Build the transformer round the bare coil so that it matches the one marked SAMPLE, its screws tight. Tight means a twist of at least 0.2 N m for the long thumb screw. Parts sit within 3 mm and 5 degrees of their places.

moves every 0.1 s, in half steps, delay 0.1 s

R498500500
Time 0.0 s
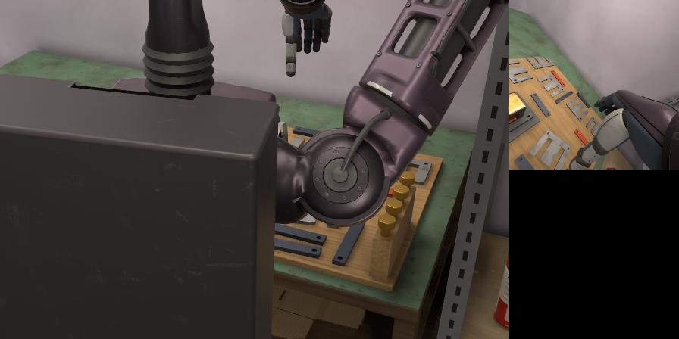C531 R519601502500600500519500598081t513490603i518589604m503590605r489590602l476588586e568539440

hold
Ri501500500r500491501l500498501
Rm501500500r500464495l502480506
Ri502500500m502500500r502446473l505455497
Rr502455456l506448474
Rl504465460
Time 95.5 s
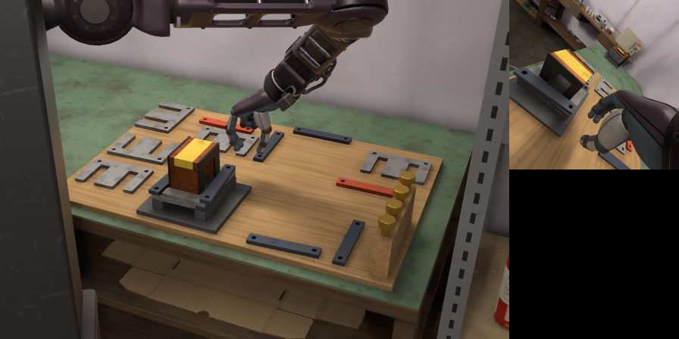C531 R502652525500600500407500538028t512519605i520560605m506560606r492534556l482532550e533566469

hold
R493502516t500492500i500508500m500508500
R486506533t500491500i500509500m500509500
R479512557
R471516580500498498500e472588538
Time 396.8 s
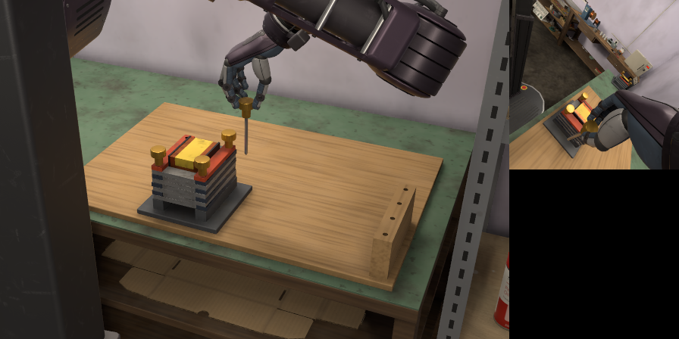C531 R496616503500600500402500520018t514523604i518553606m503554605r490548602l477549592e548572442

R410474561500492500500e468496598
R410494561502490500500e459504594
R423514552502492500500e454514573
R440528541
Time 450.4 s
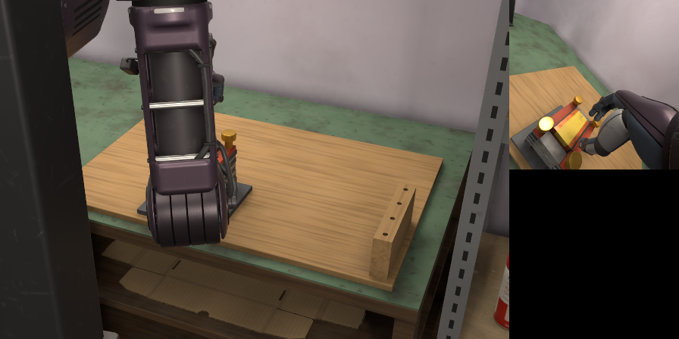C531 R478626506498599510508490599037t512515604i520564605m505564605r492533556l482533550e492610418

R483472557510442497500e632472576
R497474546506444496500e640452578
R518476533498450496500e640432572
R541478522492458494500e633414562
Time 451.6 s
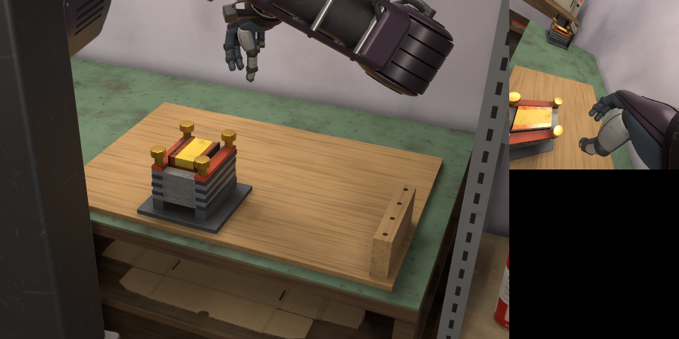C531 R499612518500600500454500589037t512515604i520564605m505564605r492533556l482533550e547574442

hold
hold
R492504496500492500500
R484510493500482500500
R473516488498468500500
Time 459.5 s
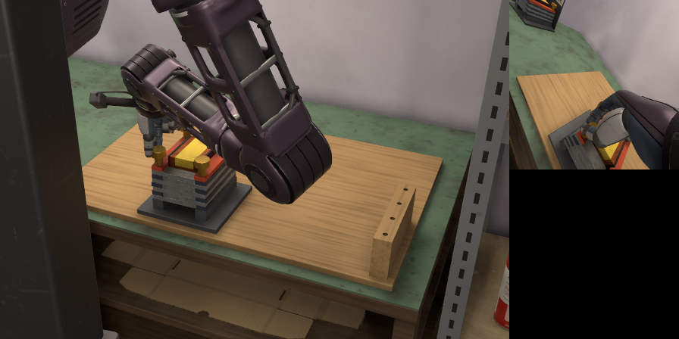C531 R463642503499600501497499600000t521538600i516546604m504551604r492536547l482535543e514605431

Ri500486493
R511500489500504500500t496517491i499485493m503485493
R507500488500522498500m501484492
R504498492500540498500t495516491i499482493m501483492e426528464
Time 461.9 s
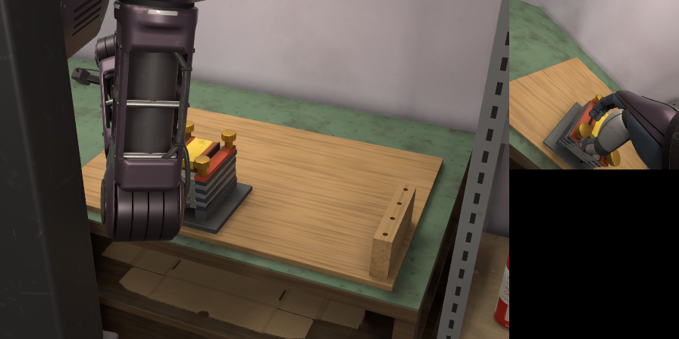C531 R465636501499600500534500594037t512515604i520564606m506564605r492534556l482533550e474611416

hold
hold
hold
R500500502
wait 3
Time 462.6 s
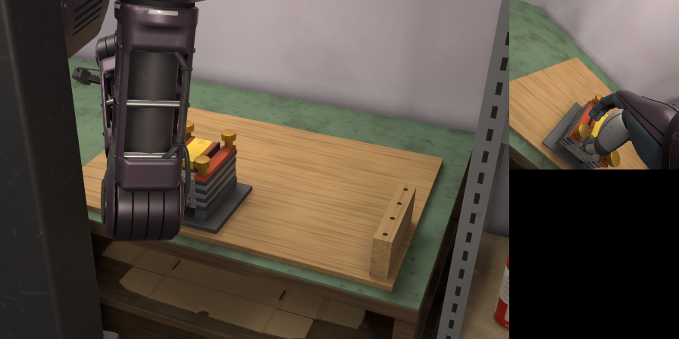C531 R465636501499600500534500594036t512515604i520564606m506564605r492534556l482532550e474611416

R498488502e474496499
R498474502e448490497
R498474500e446490497
Re470494500
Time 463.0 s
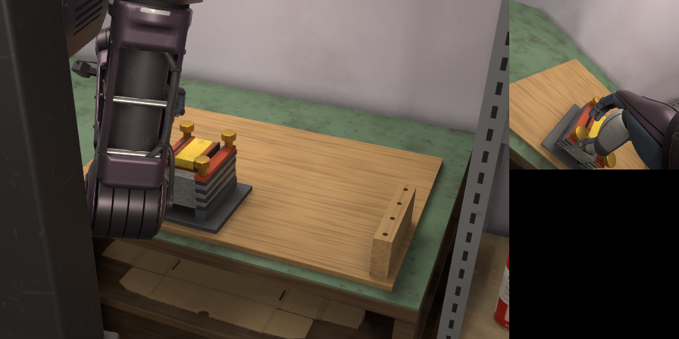C531 R465632502499600500534500594036t512515604i520564606m506564605r492534556l482532550e466609416

hold
hold
R500500502
hold
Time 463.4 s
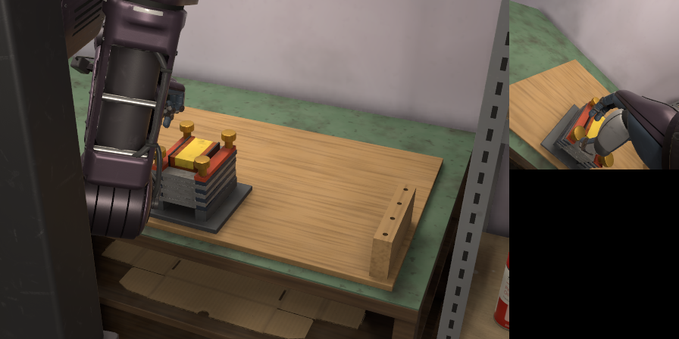C531 R465631502499600500534500594036t512515604i520564606m506564605r492534556l482532550e465609416

R498496500
R498484500e500482500
R500466502e500464500
R500452502e500454502
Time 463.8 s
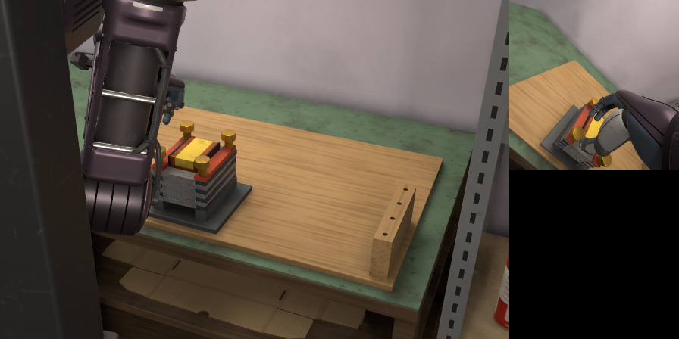C531 R465627502499600500534500594036t512515604i520564606m506564605r492534556l482532550e465605416

R498446500e492454504
R498450500e494456502
R498458502e498458502
R500462502e502460500
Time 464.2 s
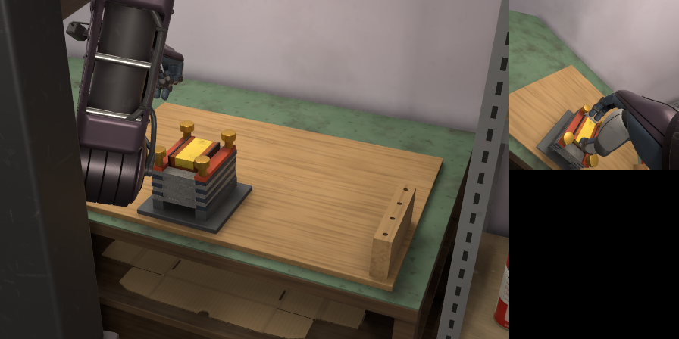C531 R465617502499600500534500594036t512515604i520564606m506564605r492534556l482532550e464596416

R500466500e506460498
R500478500e508466496
hold
hold
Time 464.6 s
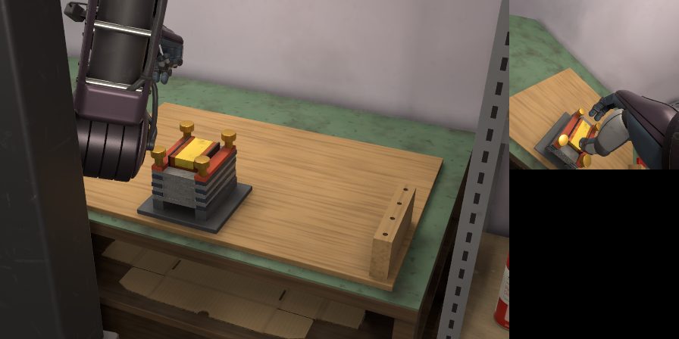C531 R465612502499600500534500594036t512515604i520564606m506564605r492534556l482532550e465589416

hold
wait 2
R498500502
R496502508502492498500
R495504518504482498500e535508512
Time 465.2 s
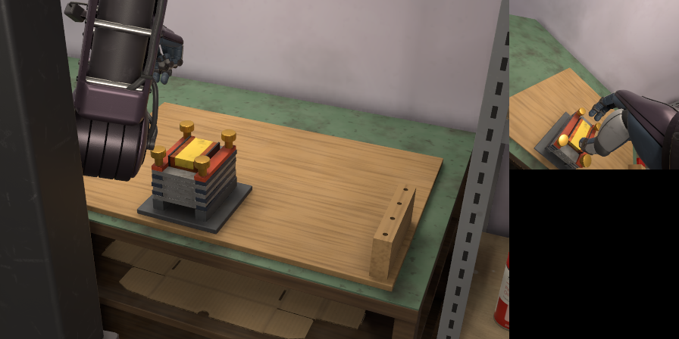C531 R465612502499600500534500594036t512515604i520564606m506564605r492534556l482532550e466590416

R494508528506470498500e563512520
R498512534508458498500e585512527
R504516536506450498500e606508534
R514518535504446498500e624498541
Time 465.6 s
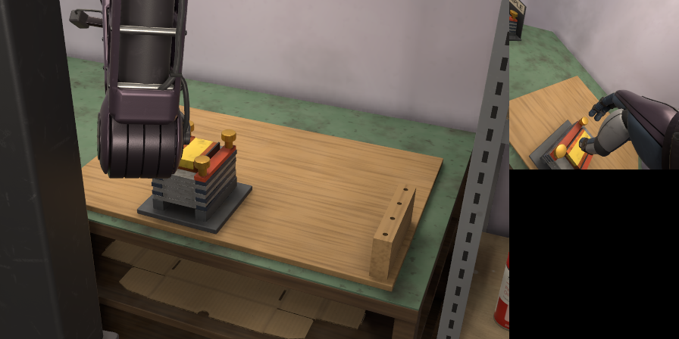C531 R464614508501600505510495599036t513515604i520564606m506564605r492534556l482532550e482592422

R530518532502444496500e638484546
R549516527500448498500e642470546
R569510522496456498500e642454544
R583500519494464500500e634440540
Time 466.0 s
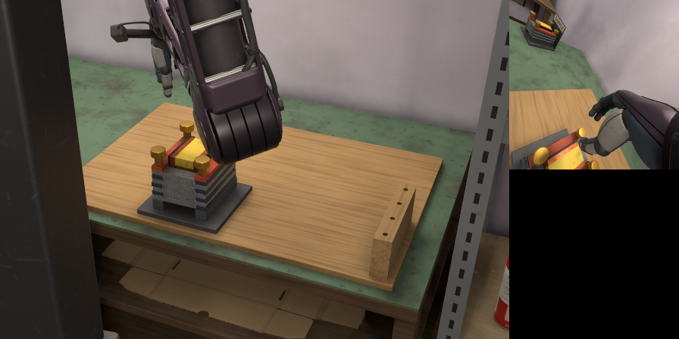C531 R472618514501600506471494596036t513515604i520564606m506564605r492534556l482532550e511587431

R589490515494474500500e620432531
R589480513494482502500e603430524
R582476511494490502500e581436515
R568476508496494502500e562444510
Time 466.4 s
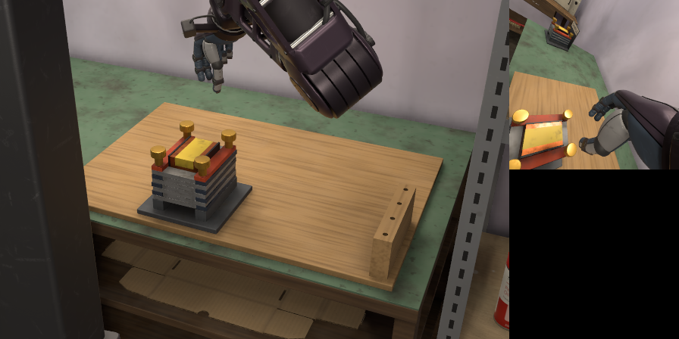C531 R491615517501600502455499589036t513515604i520564606m506564605r492534556l482532550e533573437

R546480505e542460504
R522488501498500500500
R506496500
hold
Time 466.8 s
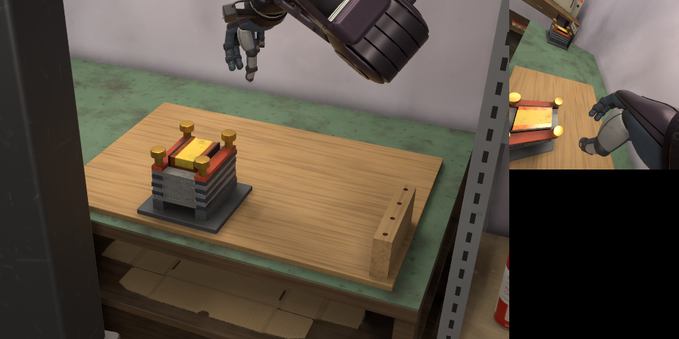C531 R499612518500600500454500589036t513515604i520564606m506564605r492534556l482532550e538568437

hold
hold
R494504502500492500500
R488508503500482500500
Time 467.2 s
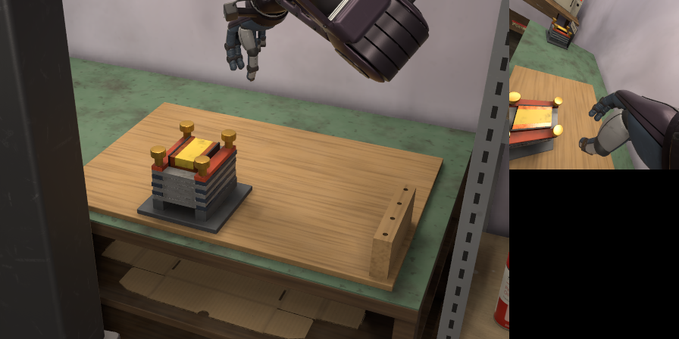C531 R499613518500600500452500588036t513515604i520564606m506564605r492534556l482532550e538567438

R480516505500468500500
R472524506500454500500
R465530510500440500500
R461534512500432502500
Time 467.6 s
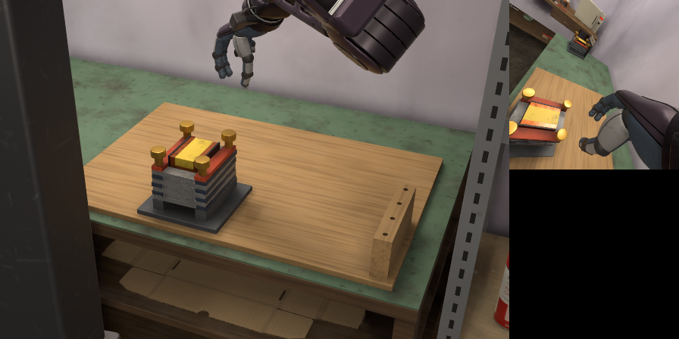C531 R494618519500600500426500568036t513515604i520564606m506564605r492534556l482532550e537567445

R459534512500430502500
R459534510500430500500
R459536510500428500500
R459536512500428500500
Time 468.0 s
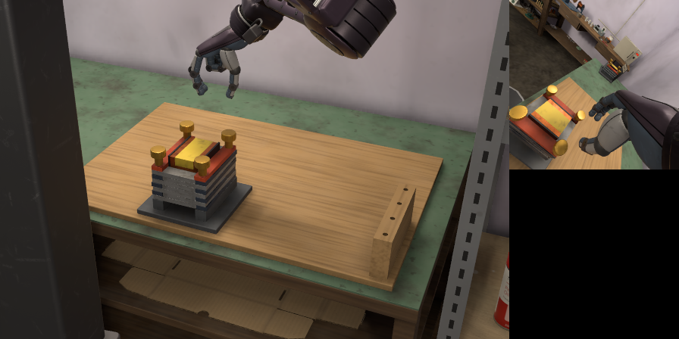C531 R487624521500600499404500529036t513515604i520564606m506564605r492534556l482532550e532568454

R457536512502428500500
R457534510502430500500e441482581
R463530508500438500500e445470579
R471526508502446498500e444472569
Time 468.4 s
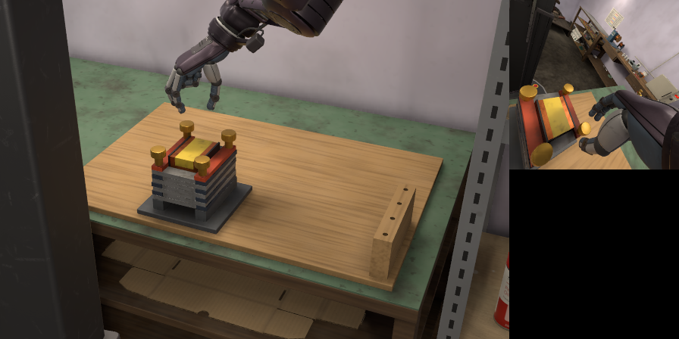C531 R478632524499600499403499477036t513515604i520564606m506564605r492534556l482532550e519567470

R480518505502462498500e455482548
R486510503500474498500e464486532
Re481492517
R496500500
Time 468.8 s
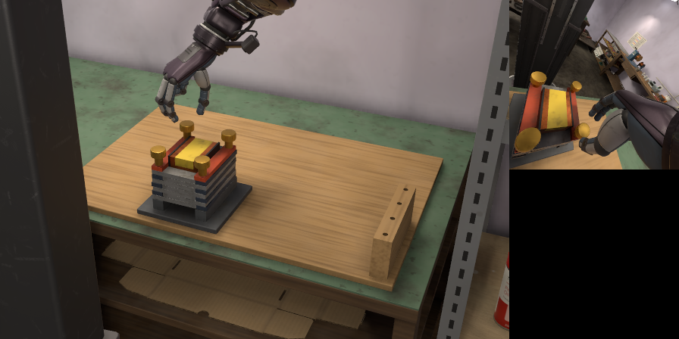C531 R474636525500600499412500453036t513515604i520564606m506564605r492534556l482532550e508562482

R498500500502500500500
hold
R498500498500500500500
hold
hold
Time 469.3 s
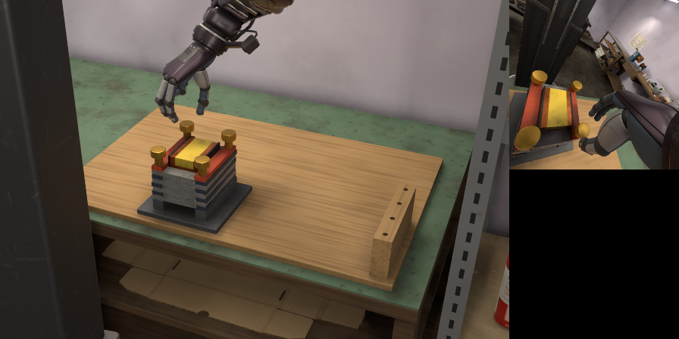C531 R474636525500600500412499453036t513515604i520564606m506564605r492534556l482532550e508562482

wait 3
R496498498
hold
R498500498
R498500498
hold
R498502498t500503500i500498500m500499500
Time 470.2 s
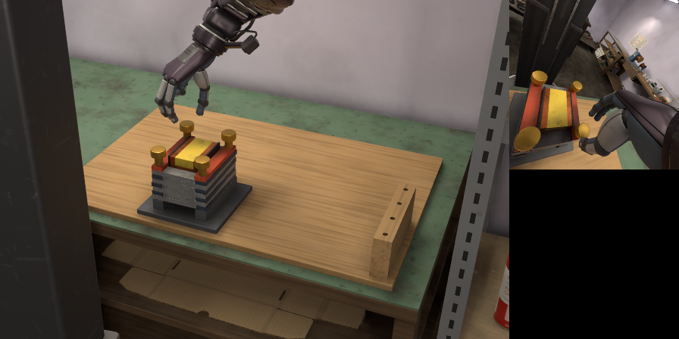C531 R474636525500600500412499453036t513515604i520564606m506564605r492534556l482532550e509562482

R498506498t501511498i500494499m500495499r500500498l500501499
R496514498t500504500i500497500m500498500r500500499l500501500e492498506
R496522498t501513498i500493499m500493499r500500498l500500499e483498509
R498524500t499496501i500502500m500500501r500500501l500500501
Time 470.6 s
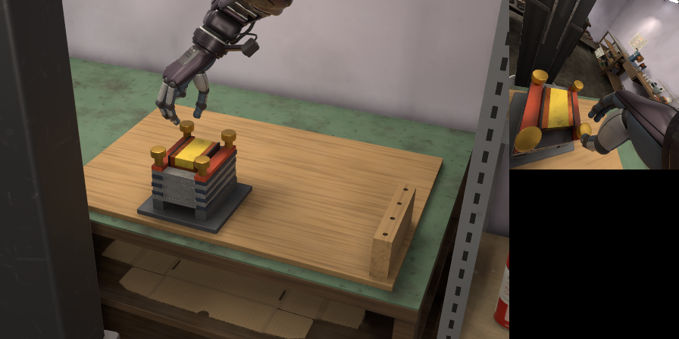C531 R474638525500600500412499453026t513521603i520560605m506561605r492534554l482533549e507562483

R496518500
R496512496500500498500t499493501
hold
R500502498t500499500
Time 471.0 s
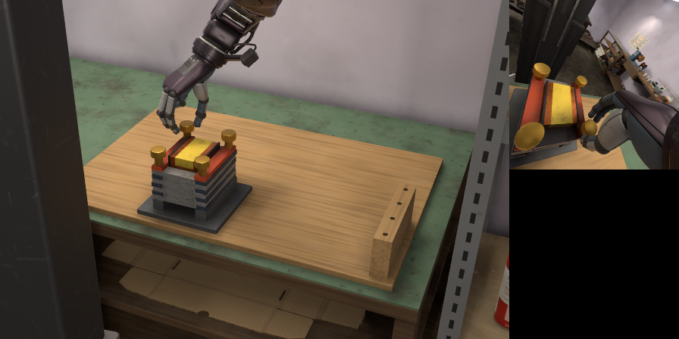C531 R474642525500600500412500453030t512518604i520561605m506561605r492534555l482533550e504563484

hold
hold
hold
Rt500505500i500496500m500495500
hold
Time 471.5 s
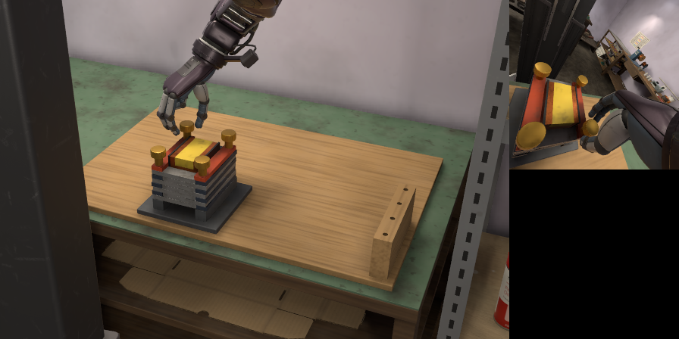C531 R474642525500600500412500453030t512518604i520561605m506560605r492534555l482533550e503563484

Ri500496500m500495500
Rt500504500i500496500m500495500
Rt500499500i500496500m500495500
Ri500496500m500499500
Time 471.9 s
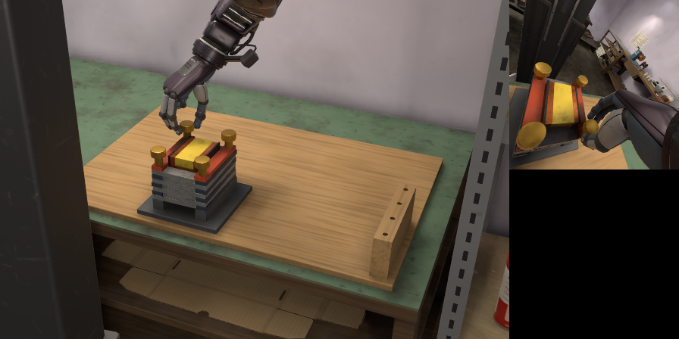C531 R474642525500600500412500453022t512522604i520556605m506555606r492534555l482533550e503563484

Ri500496500
Ri500496500
Rt501506499i500498499m500495498
Rt502519495i499492497m499489496r500500498l500500498
R498498500t503527491i498488496m499486494
Rt503525491i498488496r500500497l501500498
Ri498488496m499486494l501501498
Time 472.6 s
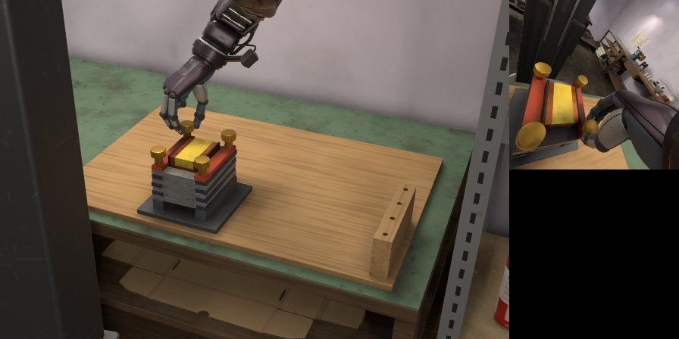C531 R474642525500600500412500453017t513523604i520552605m505553605r492534553l482533548e503563484

Rr500500498
Rt502524491r500500498l500500498
Rr500500498l500500498
hold
Rr500500498l500500498
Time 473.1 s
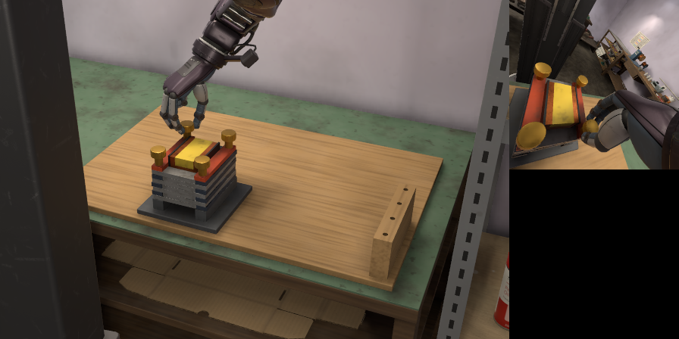C531 R474642525500600500412500453017t513523604i520552605m504553605r492534550l482534545e503563484

hold
hold
R496498500r500501498l500501499
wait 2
R496498500502540500500t502529487i498485494m500484492r500501499l500501499
R496498500502578500500t502532485i497484493m500483491
R498498500502594500500t502534484i497483493m500483491
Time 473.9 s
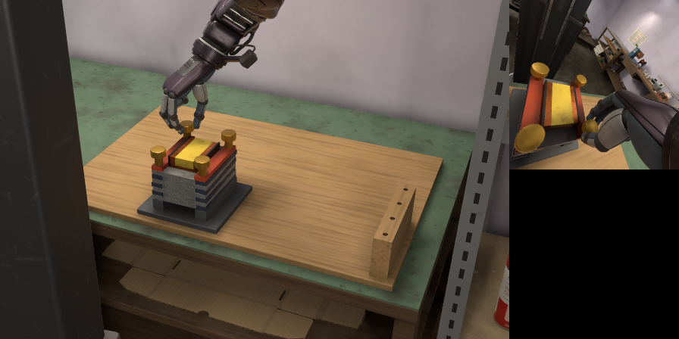C531 R474642525501600500404501470016t513523604i521552605m504552605r492535547l482535543e512565478

R498498500500592500500t502531486i497485494m500484492r499501499e572506440
R498498500500578502500t501526490i498487496m500486494
R498498500502562502500t503529487i498486494m499484492
R498500500502554500500t504532485i497485494m499482492
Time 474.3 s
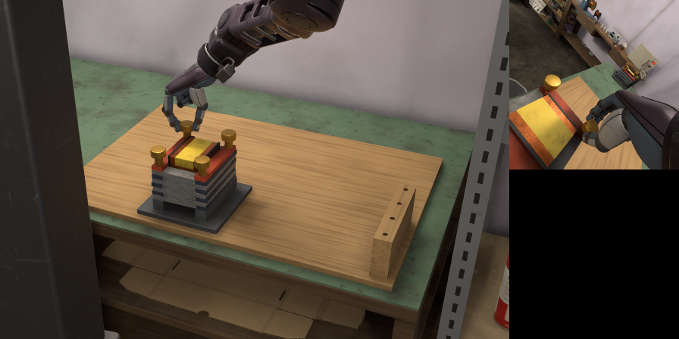C531 R474642525501600500403501525017t511523604i520552605m506553605r491536547l482536543e522566470

R498500500500550500500t503526490i498488495m499486493
R498498498500550500500t503525491i498489496m498486494
R498500498500552500500t504527489
R498498498500552500500t504525491
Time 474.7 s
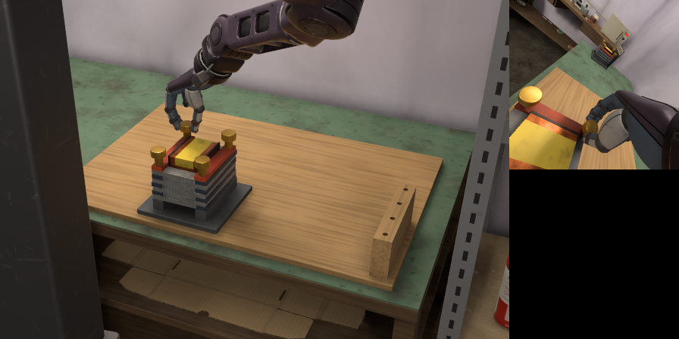C531 R474642525500600500423500563017t510523604i520551605m505554606r491536547l482536543e526568462

R498498498500552500500m500486493
R498500500500552500500t505527489i497487495m500484492
R498498498500552500500t506531486i497486494m500482491
R498498498500552500500t507534483i496484493m499481490
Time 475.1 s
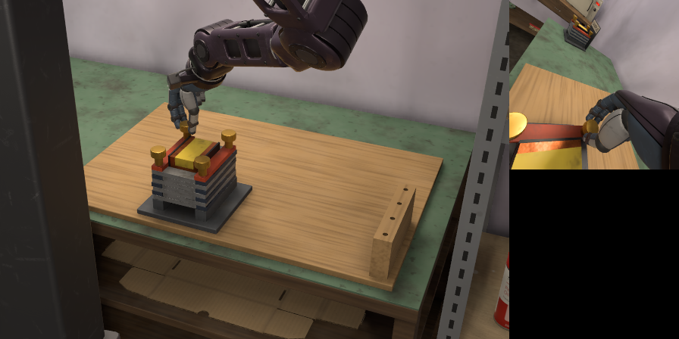C531 R474642525500600500452500588016t510523604i521551605m505553606r491536547l482536543e522576453

R498498498500552498500t507534484
R498498498500552498500
R498498498500550498500t506530486i498485493m501482491
R500498498500532498500t505533484i499482493m503482491
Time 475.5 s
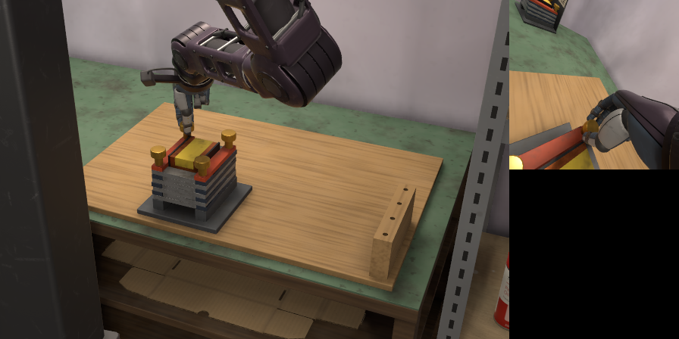C531 R474642525500600500488500599016t512524604i518553605m501552605r491536547l482536543e513583446

Ri499482492
R498498498t503530486i498483493m503484492
R496498498500500500500t501523491i497486495m505490495
Rt500523491
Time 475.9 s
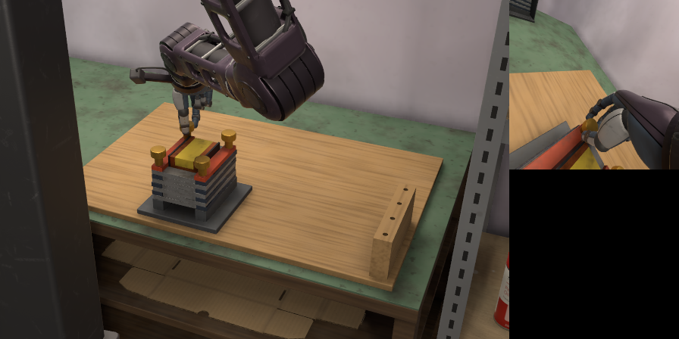C531 R474642525500600500497500600014t514525604i521553605m500549604r491536547l482536543e511584446

Rt500518494i497489496m503491495
R494496498t500506498i499496499m499495498
Rt500499500i500501500m496499499
R494494498t500497500i500503500m497501500
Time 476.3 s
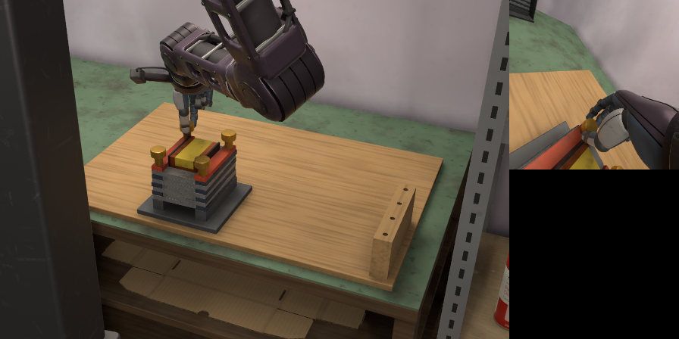C531 R475642525500600500497500600017t514523604i521554605m501551605r491536547l482536543e511584445

R496492498t500496500i500505500m498503500
R496494500t500491500i499510500m499511500r500499503l500499503
R498494500t499493500i499508500m504513499l501498504
R498488500i499505500m504509500r500498506l501497504
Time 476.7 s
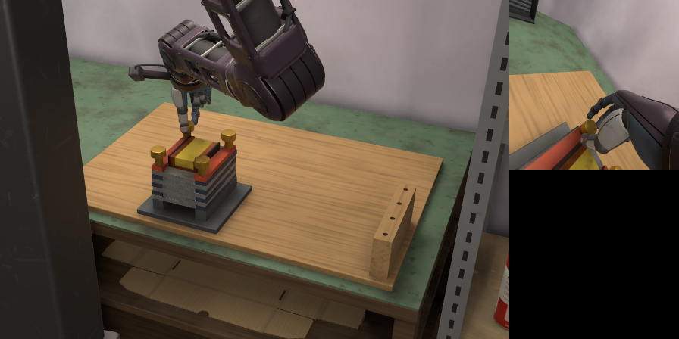C531 R474640525500600500497500600029t513517604i521561606m499558605r491535548l481535544e511584446

R500482500m505503500r500499503l501499504
R498480500m503500501l500500503
R498480500m502499500r500500502
Rt500501500
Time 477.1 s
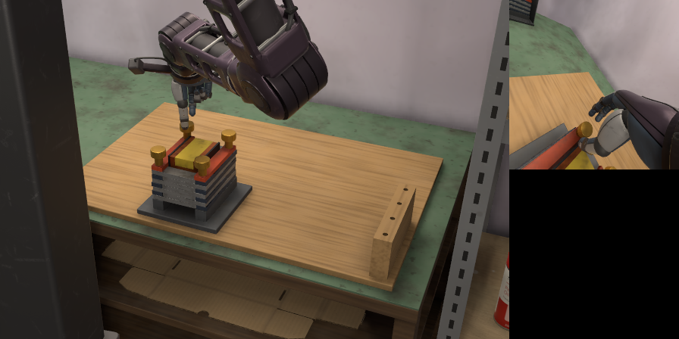C531 R474637525500600500497500600037t513514604i520564606m504564605r491534552l482533548e512584446

R498496500m501500500l500500501
Rr500500502
hold
hold
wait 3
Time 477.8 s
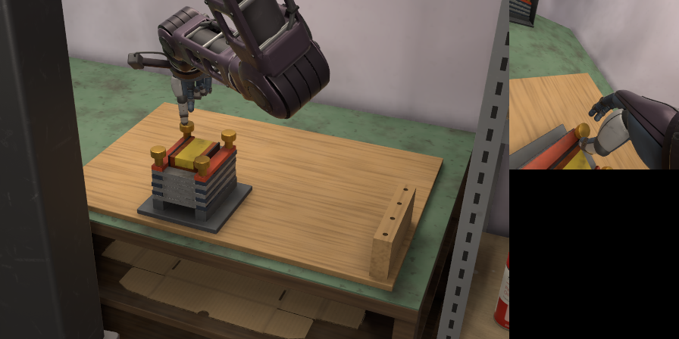C531 R474636525500600500497500600036t513515604i520564606m505564605r491534555l482533550e513583446

hold
R498500498500486500500t500503500i500498500m500498500
R498502498500468500500t500510499i499494499m500495499r500500499l501500499
R498502500500442500500t500504500i500497500m500498500r500500501l501499500
R498502502498420500500t501511498i499494499m500494499r500500499l501500499e567440550
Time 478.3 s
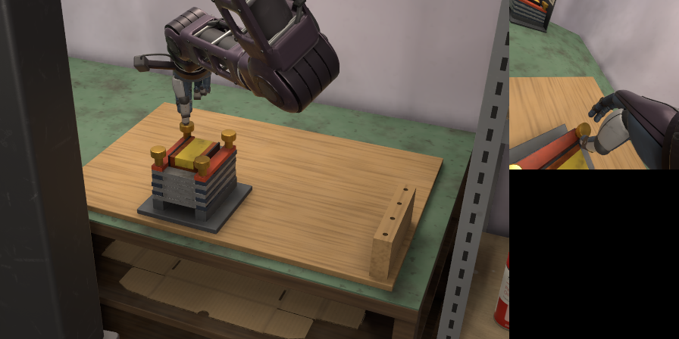C531 R474636524500600500474500596026t513521604i519560605m505561605r491534555l482533549e519580448

R500500500498410500500t500496500i500501500m500501500r500500501l500500501
R502500500498408500500t500496501l500500501
R502500500498410502500
R502500502500414502500
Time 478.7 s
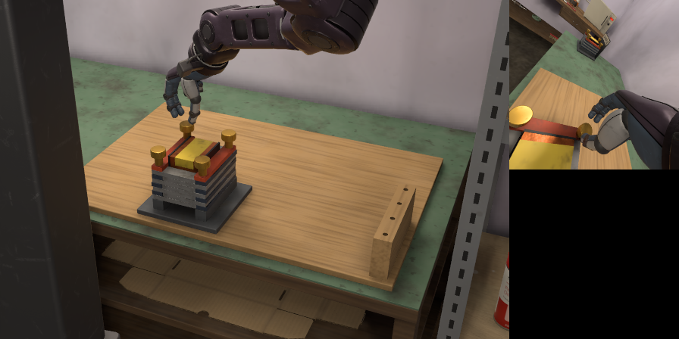C531 R474637524501600499420501560029t513519604i519560605m505561605r491534556l482533550e528565463

R498498504500412502500
R496498502500404502500
R494498500500402502500
R496500500500406500500
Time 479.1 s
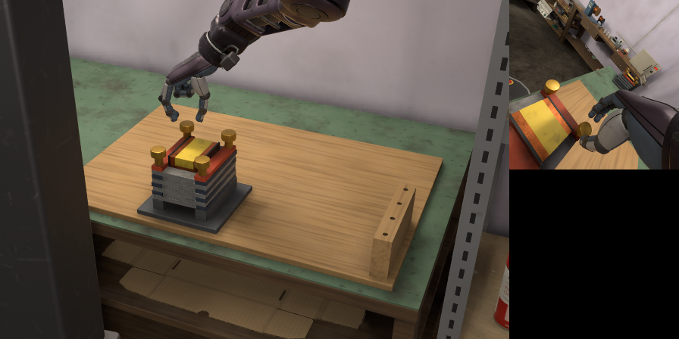C531 R474637525500600501400500496031t513518605i519561605m505561605r491534556l482533550e520563474

R496508500498422500500
R496518500498444498500
R498522498498468498500
R498520496500484498500
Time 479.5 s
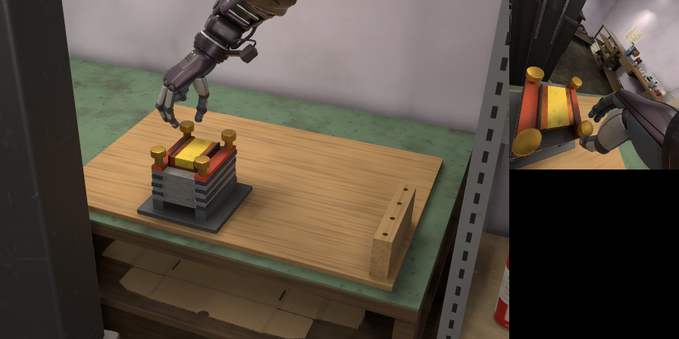C531 R474640525500600500411500455031t513518605i519561605m505561605r491534556l482533550e506563483

R498512496
hold
hold
hold
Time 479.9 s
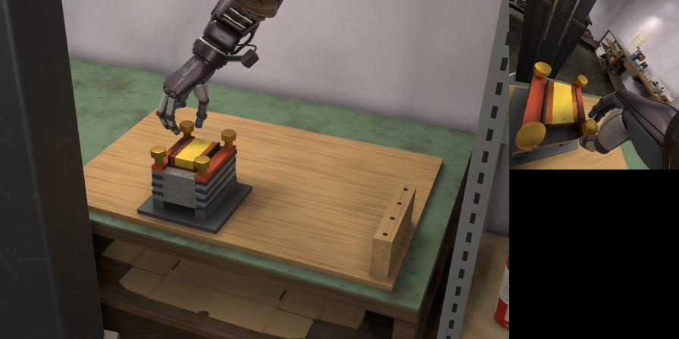C531 R474642525500600500412500453031t513518605i519561605m505561605r491534556l482533550e504563484

Rt500506500i500496500m500496500
hold
Rt500506500m500496501
Rt500500499i500496500m500496500
Ri500496500m500495500
